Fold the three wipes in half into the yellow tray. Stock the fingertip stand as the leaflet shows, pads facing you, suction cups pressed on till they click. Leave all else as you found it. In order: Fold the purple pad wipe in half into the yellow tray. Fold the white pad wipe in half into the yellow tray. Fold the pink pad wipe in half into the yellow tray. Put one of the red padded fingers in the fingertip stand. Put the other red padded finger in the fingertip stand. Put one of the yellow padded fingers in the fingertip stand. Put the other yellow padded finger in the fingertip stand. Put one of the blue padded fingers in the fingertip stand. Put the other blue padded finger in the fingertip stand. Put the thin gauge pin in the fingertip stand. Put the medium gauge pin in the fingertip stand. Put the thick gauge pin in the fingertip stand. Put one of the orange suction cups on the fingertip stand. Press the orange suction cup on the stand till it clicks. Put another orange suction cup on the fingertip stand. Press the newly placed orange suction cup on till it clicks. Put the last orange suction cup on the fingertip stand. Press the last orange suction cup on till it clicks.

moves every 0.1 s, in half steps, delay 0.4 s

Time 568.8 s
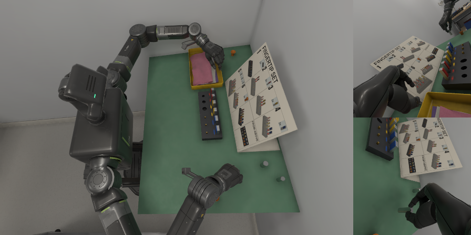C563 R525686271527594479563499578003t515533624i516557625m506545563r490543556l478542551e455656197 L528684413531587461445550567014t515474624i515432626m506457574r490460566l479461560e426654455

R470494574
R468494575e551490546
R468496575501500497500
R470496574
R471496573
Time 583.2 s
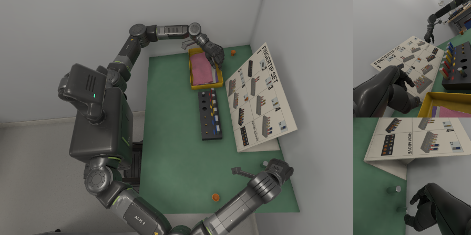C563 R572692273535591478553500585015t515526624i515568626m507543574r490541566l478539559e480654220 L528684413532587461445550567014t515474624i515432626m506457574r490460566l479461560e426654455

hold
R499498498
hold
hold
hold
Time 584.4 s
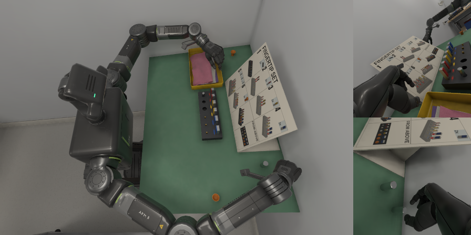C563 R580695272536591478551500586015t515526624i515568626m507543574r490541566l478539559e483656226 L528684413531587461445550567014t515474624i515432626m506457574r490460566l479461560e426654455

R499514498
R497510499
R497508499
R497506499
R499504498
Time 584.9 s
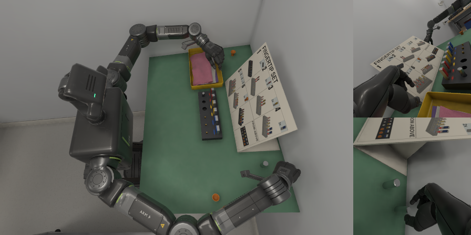C563 R581699272536591478551500586015t515526624i515568626m507543574r490541566l478539559e483658226 L528684413531587461445550567014t515474624i515432626m506457574r490460566l479461560e426654455

R497502499
hold
hold
hold
Rt500505500i500493499
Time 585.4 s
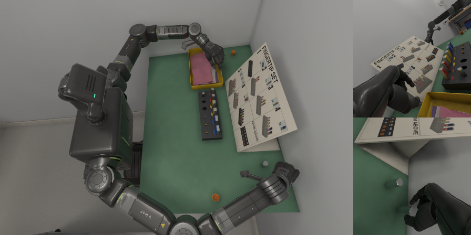C563 R581701272536591478551500586015t515526624i515568626m507543574r490541566l478539559e483659226 L528684413531587461445550567014t515474624i515432626m506457574r490460566l479461560e426654455

hold
R499498498t500505500i500494500
Rt500504500i500496500
Rt500504500i501495500
Rt500501499i500497499
Rt501506498i501493498m500500499r500500499l501500499
Rt501512496i502489496m500500497r500500497l501500497
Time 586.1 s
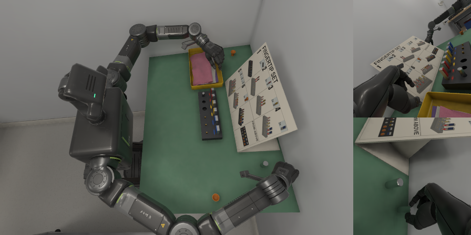C563 R580701272536591478551500586008t515530624i515562625m507543574r490541566l478539559e483660226 L528684413531587461445550567014t515474624i515432626m506457574r490460566l479461560e426654455

Rt501514496i502488496
Rm500500497r500500497l501500497
Ri502488496m500500497r500500497
Rm500500497r500500497l500501498
Rm500500497r500500497l500500498
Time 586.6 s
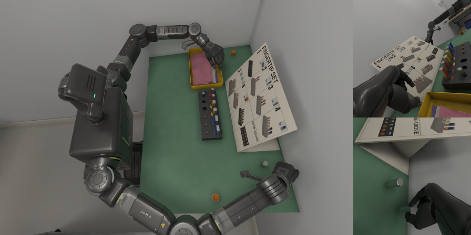C563 R581701272536591479551500586005t515531624i516560625m507543572r490541565l479539558e483660226 L528684413531587461445550567014t515474624i515432626m506457574r490460566l479461560e426654455

hold
Rm500500497r500501497l500501498
hold
Rm500500497l500501498
Rm500501498r499501499l500501499
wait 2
R493480497t502513496m500501499r500501499
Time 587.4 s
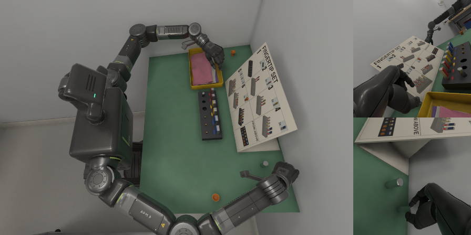C563 R581701272536591479551500586005t515532624i516559625m507544565r490541557l479541552e483660226 L528684413531587461445550567014t515474624i515432626m506457574r490460566l479461560e426654455

R491462496
R484444496e495470487
R475442497
R455452499500504500500
R437466503502506499500
R421480505502506499500
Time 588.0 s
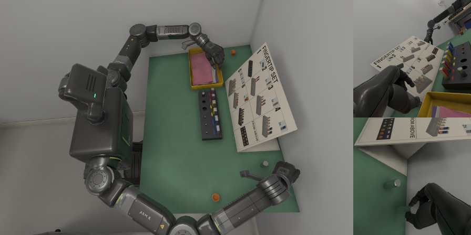C563 R580697272536591479551500586006t516532624i516559625m507545563r490543556l478541551e483658226 L529684413531587461445550567014t515474624i515432626m506457574r490460566l479461560e426654455

R418484507500506500500
R418488507500506500500
R419488509501506502500
R419490513501506502500e469490467
R421490519501506502500e477488477
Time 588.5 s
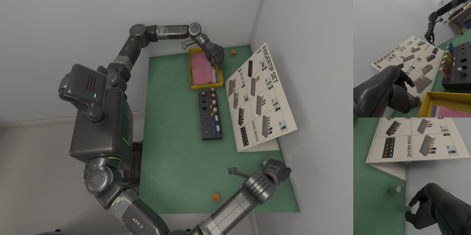C563 R567689272536590478554499584006t516532624i516559625m507545562r490543556l478541551e477653216 L528684413531587461445550567014t515474624i515432626m506457574r490460566l479461560e426654455

R423490527500506500500e484492484
R427492534500506500500e490494492
R432492543500506500500
R434494549501508502500
R438498556501508502500
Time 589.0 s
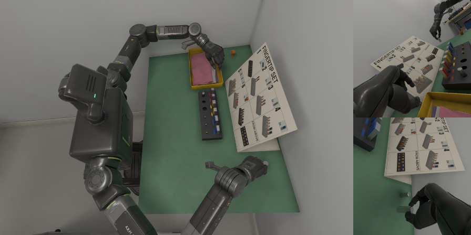C563 R547686276535591476558499581005t516532624i516559625m507545562r490543556l478541551e469652207 L528684413531587461445550567014t515474624i515432626m506457574r490460566l479461560e426654455

R443496560500508500500
R445496561500506500500
R445496561500506500500
R445498561500506500500e535488540
R445498563500508500500e540482551
